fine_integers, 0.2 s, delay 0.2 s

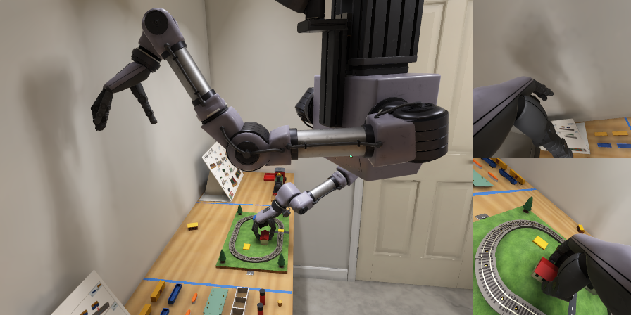R 189 -341 895, 0 1 -100, 92 -38 0, 27, tips 15 25 124, 22 68 126, 5 67 126, -12 42 56, -28 39 51. L 623 -33 1484, 0 0 -100, -100 0 0, 96, tips 15 12 123, 26 -105 124, 5 -106 125, -16 -106 122, -40 -102 103. Base. Camera 528 714 1606, -21 -93 -30, -97 23 -5
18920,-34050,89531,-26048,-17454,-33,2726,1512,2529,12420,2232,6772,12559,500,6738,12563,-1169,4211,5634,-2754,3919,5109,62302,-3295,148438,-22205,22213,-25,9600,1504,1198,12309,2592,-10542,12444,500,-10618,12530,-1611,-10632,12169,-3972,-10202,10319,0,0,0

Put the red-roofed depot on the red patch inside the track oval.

18973,-34025,88940,-26048,-17449,-53,1789,1514,2921,12373,2231,6560,12558,500,6470,12508,-1152,4173,5657,-2721,3886,5185,62310,-3273,148450,-22206,22207,-25,9600,1500,1195,12310,2591,-10540,12445,500,-10616,12531,-1612,-10632,12169,-3972,-10201,10319,-2,-1,0
